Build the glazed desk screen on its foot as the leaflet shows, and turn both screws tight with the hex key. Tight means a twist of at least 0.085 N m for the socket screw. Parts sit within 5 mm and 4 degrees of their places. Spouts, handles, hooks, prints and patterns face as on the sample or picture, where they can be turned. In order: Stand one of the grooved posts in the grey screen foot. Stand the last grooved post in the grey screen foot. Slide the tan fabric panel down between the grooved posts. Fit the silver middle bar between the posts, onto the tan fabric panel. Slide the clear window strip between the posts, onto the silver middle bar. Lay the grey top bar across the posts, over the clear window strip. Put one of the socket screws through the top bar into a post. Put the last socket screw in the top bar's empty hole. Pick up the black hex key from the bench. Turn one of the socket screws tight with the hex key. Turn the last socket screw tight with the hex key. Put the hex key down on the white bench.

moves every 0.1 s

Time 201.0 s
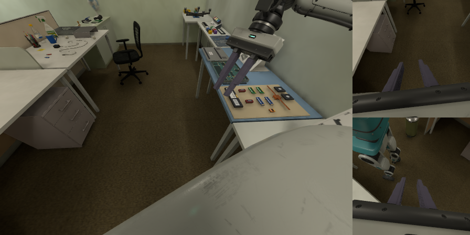C550 R538565333459586471444501583034e617519300 L373560272481575563596500528044e385530157 E472550

R501500501 L500500501 B490499537
B491499533
B492500528
B493500523
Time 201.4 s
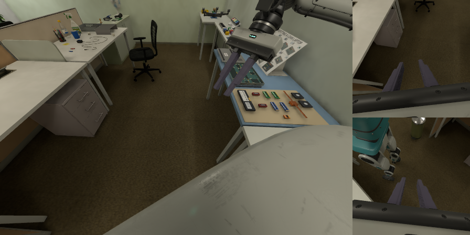C550 R538565333459586471444501583034e617519300 L373560272481575563596500528044e384530157 E472550

R500500499 B495500519
B497500514
L501500502 B498500509
B499500505
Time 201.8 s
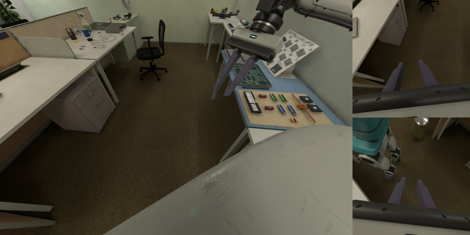C550 R538565333459586471444501583034e617519300 L373560272481575563596500528044e384530157 E472550

B498500499
B496500491
R501500500 B492500482
B488500474
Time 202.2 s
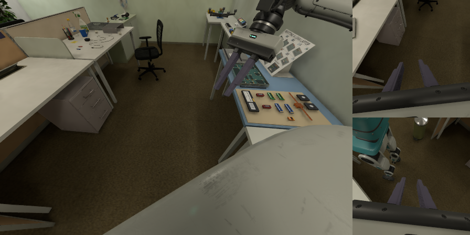C550 R538565333459586471444501583034e618519299 L373560273481575563596500528044e384530157 E472550

B484501466
R501500499 L501500500 B481501458
R501500499500501500500 B477501450
B474501444
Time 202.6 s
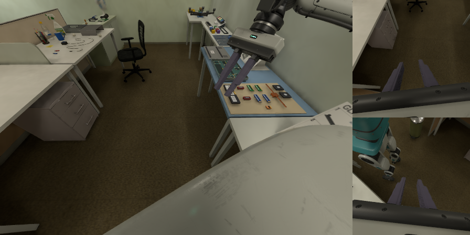C550 R539565333459586471444501583034e618520299 L373560273481575563596500528044e384530158 E472550

B472502438
L500499500 B470502433
R500499500 B468502428
B466502425
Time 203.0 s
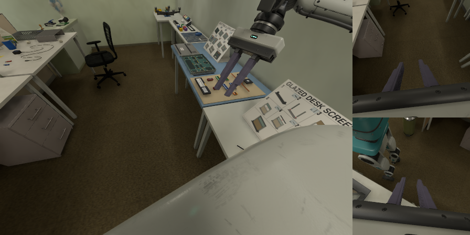C550 R539565333458586471444501583034e618520299 L373560273481575563596500528044e384531158 E472550

B465503423
R500500499 B464503421
B464503420
L500500500 B464502420
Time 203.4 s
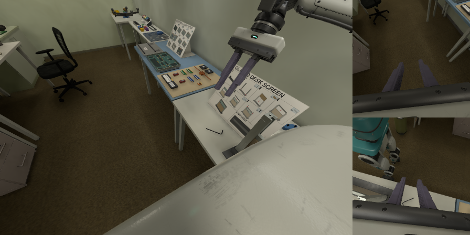C550 R539565333458586471445501583034e618521299 L373560273481575563596500528044e384531158 E472550

B465502421
B466503424
B467503427
B469502431
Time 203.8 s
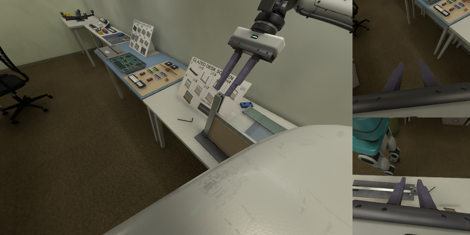C550 R539565333458586471445501583034e621521294 L373560273481575563596500529044e383531160 E472550

B471501436
B474501442
B476501448
R499500500 L499501499 B479501454
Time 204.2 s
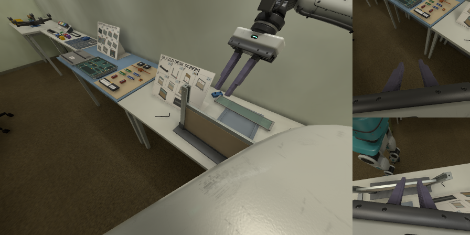C550 R539565333458586471445501583034e618521299 L373560273481575563596500529044e384531158 E472550

R499500500 B483501462
B487501470
B491500479
R499500501 L499500500 B494500487
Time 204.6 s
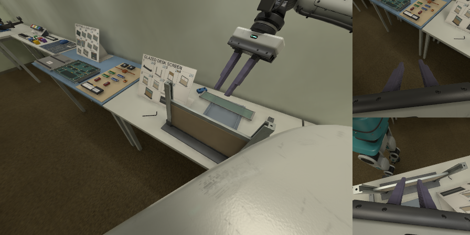C550 R539565333458586471445501583034e618521299 L373560273481575563596500529044e384530158 E472550

R499500501 L499500499
hold
hold
hold
